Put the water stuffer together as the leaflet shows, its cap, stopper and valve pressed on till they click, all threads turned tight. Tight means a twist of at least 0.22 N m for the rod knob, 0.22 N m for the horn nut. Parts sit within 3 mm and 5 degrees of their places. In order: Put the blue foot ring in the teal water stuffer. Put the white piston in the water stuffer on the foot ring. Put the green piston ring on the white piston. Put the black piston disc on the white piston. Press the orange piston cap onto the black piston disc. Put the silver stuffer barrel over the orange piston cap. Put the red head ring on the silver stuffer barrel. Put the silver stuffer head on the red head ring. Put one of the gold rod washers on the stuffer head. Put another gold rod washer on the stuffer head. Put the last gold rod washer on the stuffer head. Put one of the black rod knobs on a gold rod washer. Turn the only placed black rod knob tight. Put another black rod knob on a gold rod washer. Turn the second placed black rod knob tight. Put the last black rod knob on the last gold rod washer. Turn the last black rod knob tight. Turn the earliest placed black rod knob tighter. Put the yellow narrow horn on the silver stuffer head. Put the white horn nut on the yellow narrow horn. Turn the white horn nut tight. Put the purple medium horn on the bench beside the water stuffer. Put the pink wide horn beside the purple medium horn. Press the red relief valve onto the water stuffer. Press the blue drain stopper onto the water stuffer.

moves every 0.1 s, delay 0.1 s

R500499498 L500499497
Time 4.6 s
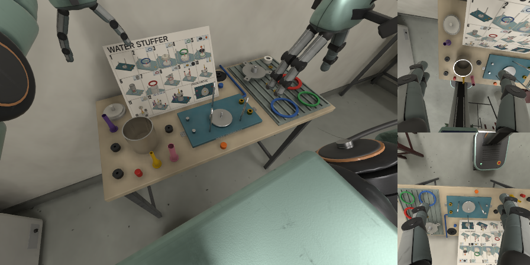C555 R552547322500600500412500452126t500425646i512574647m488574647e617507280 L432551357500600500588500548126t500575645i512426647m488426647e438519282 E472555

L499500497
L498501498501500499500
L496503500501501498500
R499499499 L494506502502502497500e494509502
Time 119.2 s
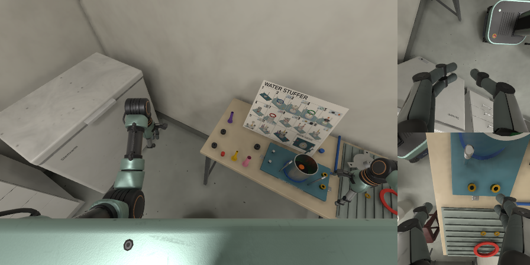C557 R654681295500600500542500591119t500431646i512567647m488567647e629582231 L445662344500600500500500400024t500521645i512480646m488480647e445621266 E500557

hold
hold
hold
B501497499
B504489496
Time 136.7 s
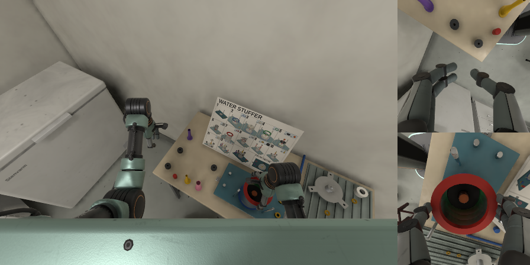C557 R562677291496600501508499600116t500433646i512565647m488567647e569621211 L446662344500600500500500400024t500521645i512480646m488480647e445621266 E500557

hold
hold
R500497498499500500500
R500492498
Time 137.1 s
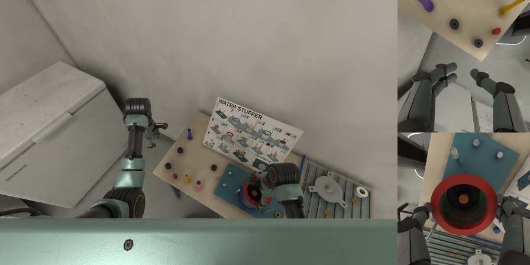C557 R562677291496600501508499600116t500433646i512565647m488567647e569621211 L446662344500600500500500400024t500521645i512480646m488480647e446621267 E500557

R500492499499500500500
R500494499
hold
R500499499
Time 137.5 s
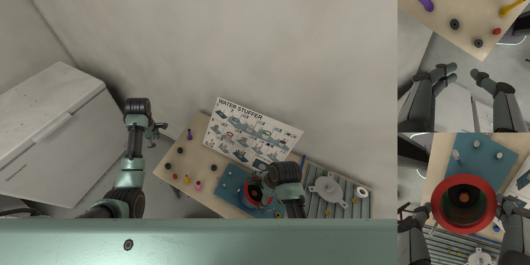C557 R562675290496600500508501600116t500432646i512565647m488567647e570621211 L446662344500600500500500400024t500521645i512480646m488480647e446621266 E500557

hold
R500500499
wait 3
R500501499
R500503499500500502500
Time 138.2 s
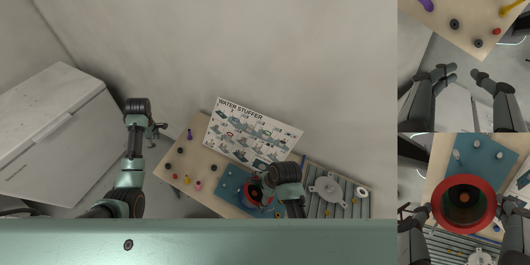C557 R562675290496600500508501600116t500432646i512565647m488567647e570621211 L446662344500600500500500400024t500521645i512480646m488480647e446621266 E500557

R500504500500500503500
R500505500
R500504499
R499503499
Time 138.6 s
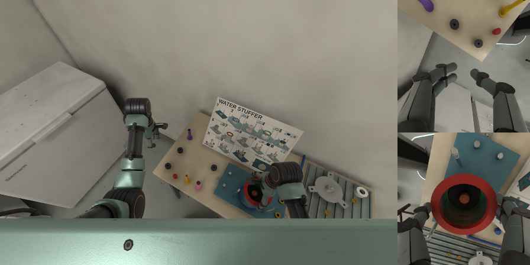C557 R562677291493600500508501600116t500432646i512565647m488567647e572621212 L446662344500600500500500400024t500521645i512480646m488480647e446621266 E500557

hold
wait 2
R500501499t500507502i500495501m500494501
R500499499t500501500i500499500m500499500
R499499499499500500500t500499500i500501500m500501500
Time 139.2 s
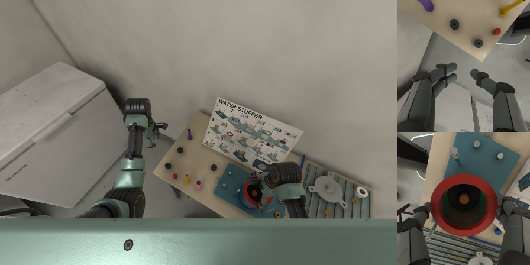C557 R562677291493600500508501600116t500432645i512565647m488567647e572621212 L446662344500600500500500400024t500521645i512480646m488480647e446621266 E500557

R499497499t500498500i500503500m500503500
R500491499t500497500i500504500m500504500
R500486499t500494500i500506500m500504500
R500488499t500496500i500505500m500503500
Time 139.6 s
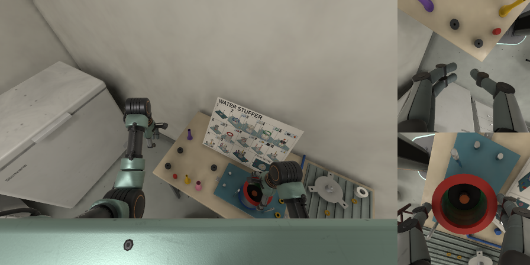C557 R562676291493600499508502600123t500429645i512568647m488570647e572621212 L446662344500600500500500400024t500521645i512480646m488480647e446621266 E500557

R500493499
Ri500501500m500501500
hold
hold
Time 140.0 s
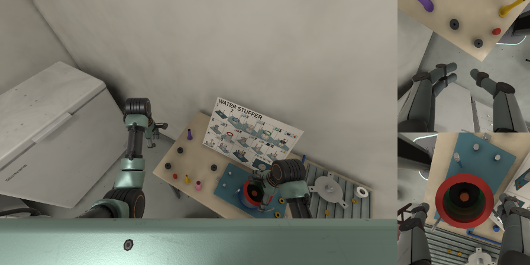C557 R562672291493600499508502600126t500425645i512573647m488574646e573621212 L446662344500600500500500400024t500521645i512480646m488480647e446621266 E500557

R501484499500500499500t500510500i500492500m500491500
R505470499501500498500t500513500i500488500m500488500
R519473501501500498500t500512500i500489500m500489500
R533482502500500498500t500508500i500489500m500489500
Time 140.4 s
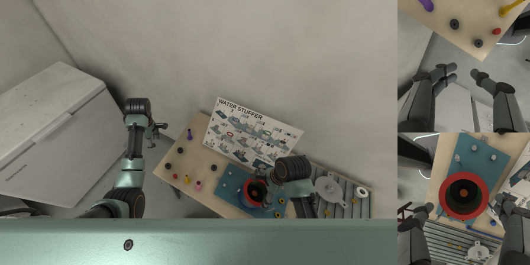C557 R564665291495600500508500600110t500436645i512563647m488564647e576621213 L446662344500600500500500400024t500521645i512480646m488480647e446621266 E500557

R542494502t500506500i500489500m500489500
R544505502t500505500i500489500m500489500
R546511502500500499500t500505500i500489500m500489500
R547512503500500499500t500507500i500489500m500489500
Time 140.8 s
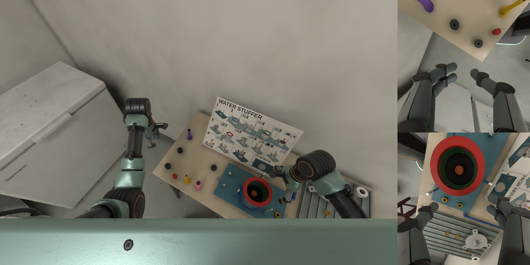C557 R581664292497600499508501600090t500444646i512551647m488551647e606607217 L446662344500600500500500400024t500521645i512480646m488480647e445621266 E500557

R547511503t500508500i500489500m500488500
R548511503500500499500t500509500i500489500m500488500
R550512503t500509500i500488500m500488500
R551512503t500509500i500495500m500495500
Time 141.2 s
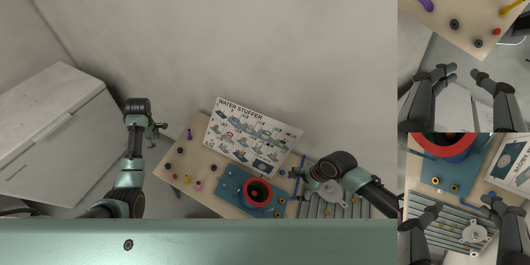C557 R603669294498600499508501600067t500453646i512537647m488537647e626586223 L446662344500600500500500400024t500521645i512480646m488480647e445621266 E500557

R549511502t500508500i500495500m500495500
R548511502t500511500i500497500
R549511502500500499500t500502499i500496499m500496499
R550511503t500505499i500493499m500494499
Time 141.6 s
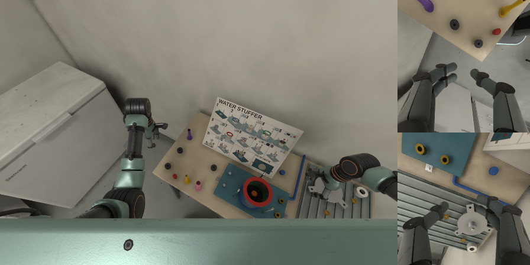C557 R625675296498600499508501600049t500465646i512531647m488531647e631577227 L446662344500600500500500400024t500521645i512480646m488480647e445621266 E500557

R549512503t500501500i500499500m500499500
R549512503501500498500t500506500i500498500m500498500
R548511503t500502500i500502500m500502500
R549511503t500502500m500502500
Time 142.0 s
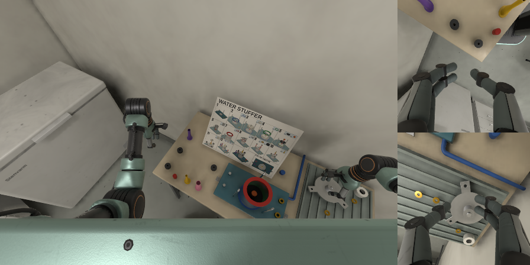C557 R647681298499600499508501600043t500468645i512528647m488528646e629583230 L446662344500600500500500400024t500521645i512480646m488480647e445621266 E500557

R538512502
R522515500
R510514499
R502508499
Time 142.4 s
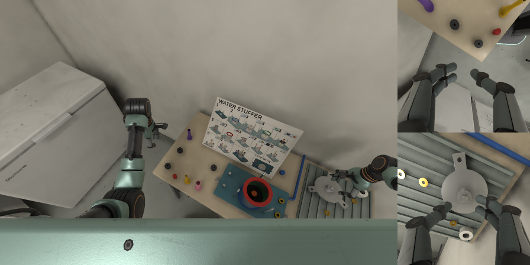C557 R661688299499600499508501600043t500469645i512529646m488530646e623593239 L446662344500600500500500400024t500521645i512480646m488480647e445621266 E500557

R499503499
hold
hold
hold
hold
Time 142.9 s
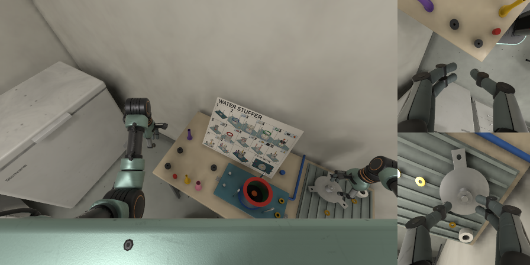C557 R661689299500600499508501600043t500469645i512530646m488530646e622594240 L446662344500600500500500400024t500521645i512480646m488480647e445621266 E500557

hold
R499497499
hold
hold
hold
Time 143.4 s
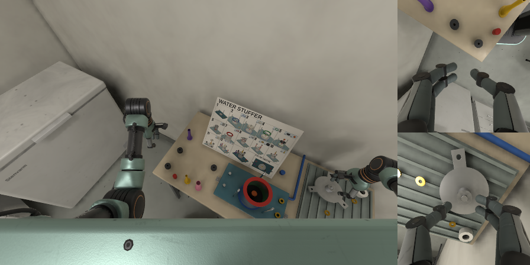C557 R661689299500600499508501600043t500469645i512530646m488530646e622594240 L446662344500600500500500400024t500521645i512480646m488480647e445621266 E500557

R498508499
R497518499500500499500
R497520499
R498516499
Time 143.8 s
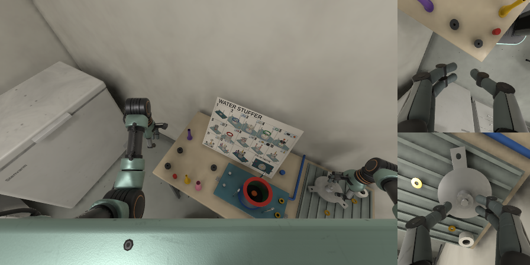C557 R661694299500600499508501600043t500469645i512530646m488530646e620597242 L446662344500600500500500400024t500521645i512480646m488480647e445621266 E500557

R498510499
R499505498
hold
hold
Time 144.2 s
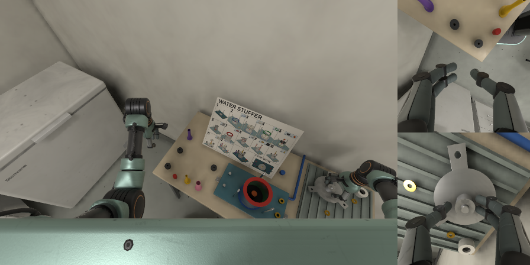C557 R661698299500600499508501600043t500469645i512530646m488530646e617600245 L446662344500600500500500400024t500521645i512480646m488480647e445621266 E500557

hold
Rt500504500i500495500m500495500
hold
Rt500504500i500495500
Rt500504500i500495500m500496500
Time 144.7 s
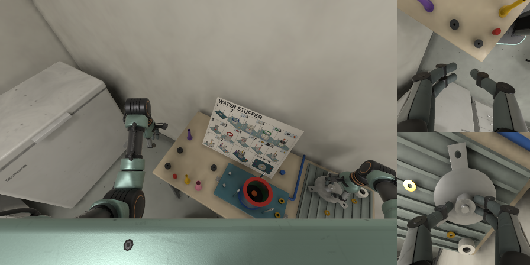C557 R661698299500600499508501600036t500472645i512526646m488526646e617600245 L446662344500600500500500400024t500521645i512480646m488480647e445621266 E500557

Rt500504500i500495500m500496500
R499499499t500504500i500501500m500496500
Rt500504500i500501500m500501500
Rt500503499i500496499m500497499
Rt500513496i500488497m500489497
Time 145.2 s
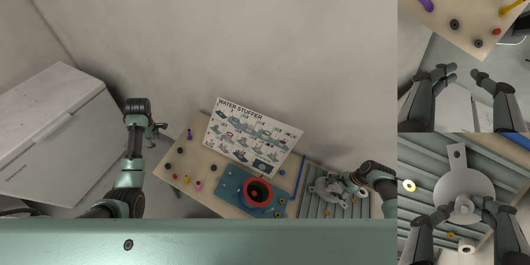C557 R661698299500600499508501600030t500477645i512524647m488524647e617600245 L446662344500600500500500400024t500521645i512480646m488480647e445621266 E500557

Rt500522491i500481494m500481494
Rt500518493i500485495m500484495
hold
R495491499
R487478498
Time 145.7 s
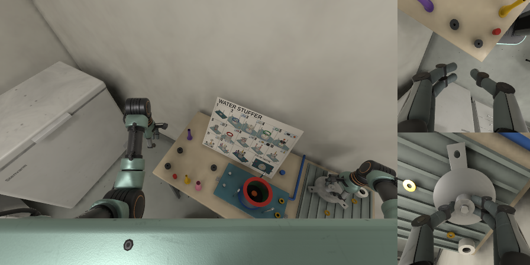C557 R661698299500600499508501600025t500479645i512521646m488521646e617600245 L446662344500600500500500400024t500521645i512480646m488480647e445621266 E500557

R476468498501500500500t500520492i500484495m500484495
R465462496t500522491i500482494m500482494
R459463495t500525489i500480493m500480493
R455465495
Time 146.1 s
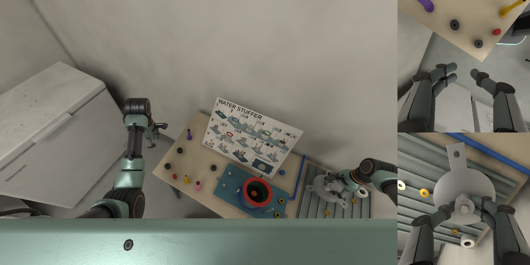C557 R651688298501600500508500600025t500479645i512521646m488521646e624591232 L445662344500600500500500400024t500521645i512480646m488480647e445621266 E500557

R452469495
R450472495
R448475495
R445477494
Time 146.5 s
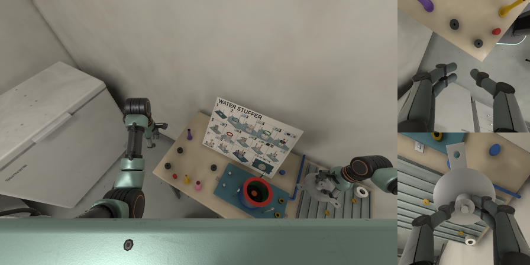C557 R631675296501600500508500600025t500479645i512521646m488521646e633574229 L445662344500600500500500400024t500521645i512480646m488480647e445621266 E500557

R445480494
R446483494
R446484495
R445485495
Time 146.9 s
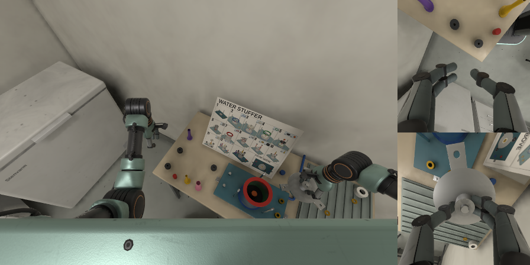C557 R608667293501600500508500600025t500479645i512521646m488521646e634571228 L446662344500600500500500400024t500521645i512480646m488480647e445621266 E500557

R447486496
R451488496
R453489496
R457489496
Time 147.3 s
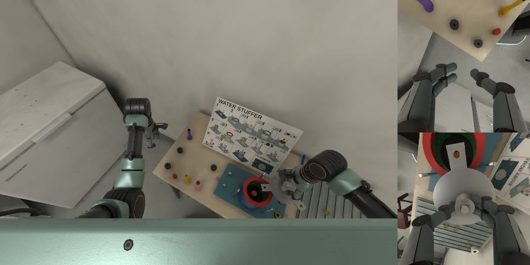C557 R583662292500600500508500600025t500479645i512521646m488521646e609605217 L446662344500600500500500400024t500521645i512480646m488480647e445621266 E500557

R460490495
R463491495
R468493496
R476497497
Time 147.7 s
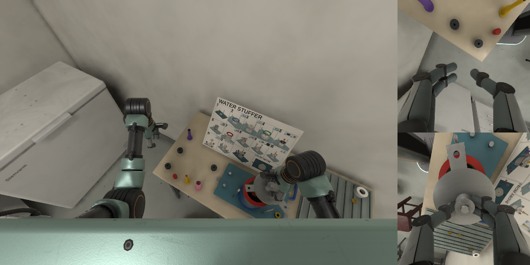C557 R569659290500600500508500600025t500479645i512521646m488521646e586618215 L446662344500600500500500400024t500521645i512480646m488480647e446621266 E500557

R488505498
R496509499
R500507499
R501504499
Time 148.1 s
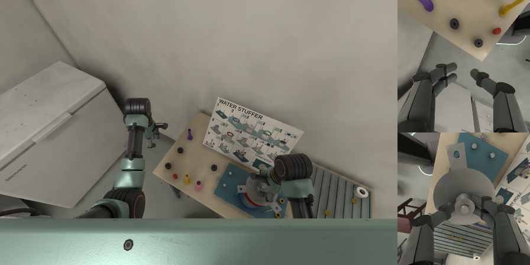C557 R563661290500600500508500600025t500479645i512521646m488521646e570622213 L446662344500600500500500400024t500521645i512480646m488480647e446621266 E500557

hold
R499499498501500500500
R499499499
hold
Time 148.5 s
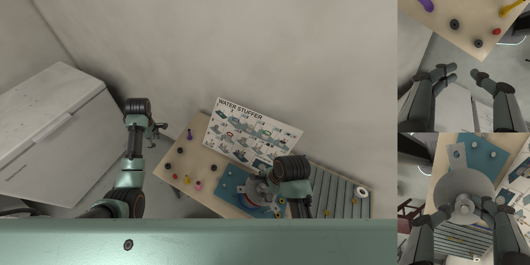C557 R563662290500600500508500600025t500479645i512521646m488521646e569622212 L446662344500600500500500400024t500521645i512480646m488480647e445621266 E500557

hold
hold
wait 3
R499499498
hold
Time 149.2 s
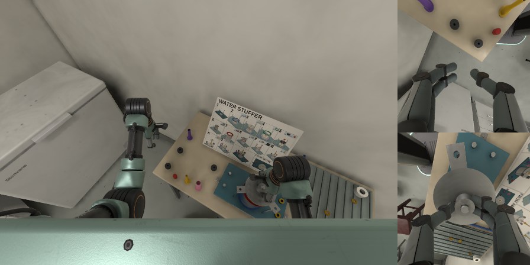C557 R563663290500600501508499600025t500479645i512521646m488521646e569622212 L446662344500600500500500400024t500521645i512480646m488480647e446621266 E500557

R500498499
hold
hold
R500500499
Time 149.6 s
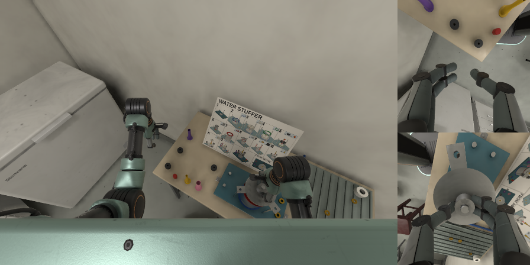C557 R563663290500600501508499600025t500479645i512521646m488521646e569622212 L446662344500600500500500400024t500521645i512480646m488480647e446621266 E500557

R501502499499500500500
R501503498
R500503499500501500500
R500504499
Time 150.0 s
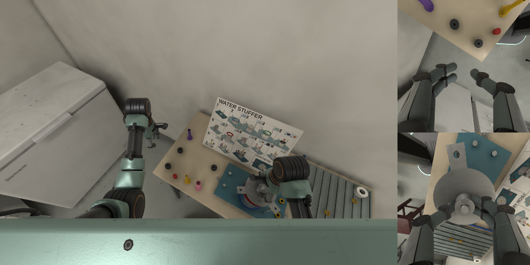C557 R563664290500600500508500600025t500479645i512521646m488521646e570622212 L446662344500600500500500400024t500521645i512480646m488480647e446621266 E500557

R499498499
hold
hold
R500498499
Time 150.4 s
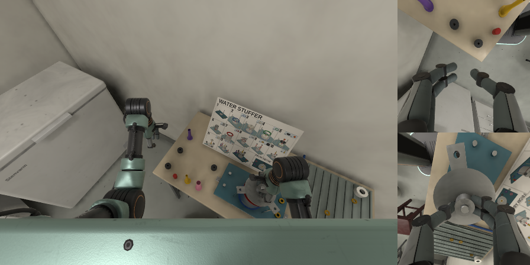C557 R563665290500600500509500600025t500479645i512521646m488521646e570622212 L446662344500600500500500400024t500521645i512480646m488480647e446621266 E500557

hold
hold
hold
R500497499
R500496500
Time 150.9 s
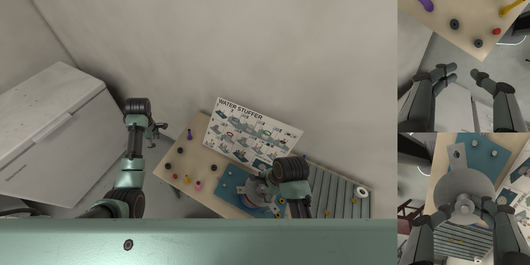C557 R563665290500600500509500600025t500479645i512521646m488521646e570622212 L446662344500600500500500400024t500521645i512480646m488480647e446621266 E500557

R499497500500499501500
R499500499
R499503499
R499504499
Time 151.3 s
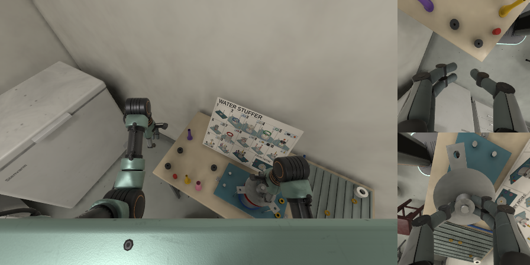C557 R563665290499600500508500600024t500479645i512521647m488521646e571621212 L446662344500600500500500400024t500521645i512480646m488480647e446621266 E500557

R499504498
R500503498
R500503499
R500504499
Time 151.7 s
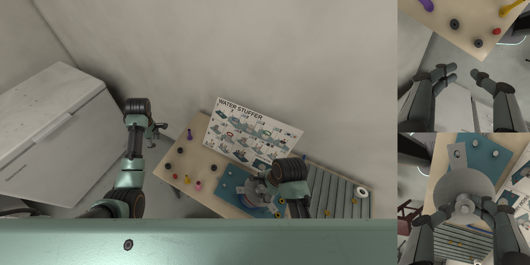C557 R563668290499600500508500600024t500479645i512521647m488521646e570621212 L446662344500600500500500400024t500521645i512480646m488480647e446621266 E500557

R500504499i500479492m500479492
R500503499
R499503499
R499504499
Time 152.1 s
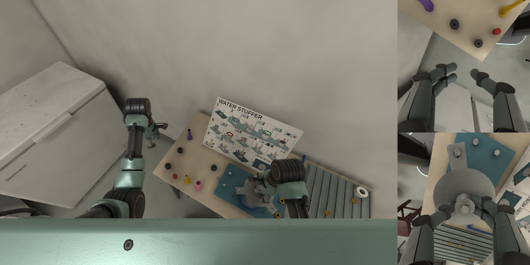C557 R563670290499600500508500600024t500479645i512521647m488521646e569621212 L446662344500600500500500400024t500521645i512480646m488480647e446621266 E500557

R500503499
R501503499
R501502499500500500500
R501498499
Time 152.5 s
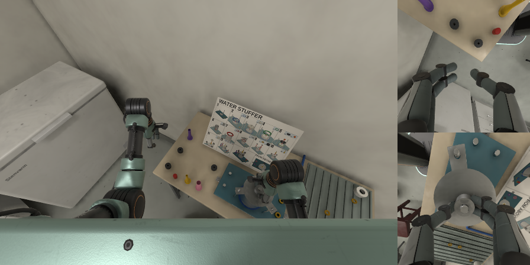C557 R563671291500600500508500600024t500479645i512521646m488520646e569621212 L446662344500600500500500400024t500521645i512480646m488480647e446621267 E500557

hold
hold
hold
R500498499
